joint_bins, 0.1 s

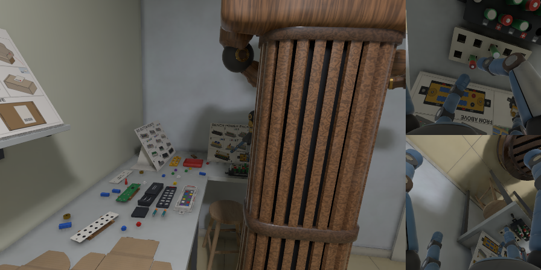R joints 81 88 -106 140 76 -81 -30, 429 -350 287, 0 0 -100, 0 100 0, 195, tips 0 -110 179, 109 0 179, 0 109 179, -109 0 179. L joints -77 56 103 103 -54 -87 -61, 572 73 81, -1 1 -100, -87 50 1, 25, tips 0 22 179, 146 0 158, 0 -22 179, -144 0 160. Torso joints 492. Base. Camera -856 294 553, 97 7 -23, 9 -100 4

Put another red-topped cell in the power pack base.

128 128 128 128 128 128 128 255 128 128 128 128 128 128 128 128 128 128 128 128 129 128 128 127 128 127 128 33 128 128 128 128 128 128 128 128 128 127 128 127 128 128 128 128
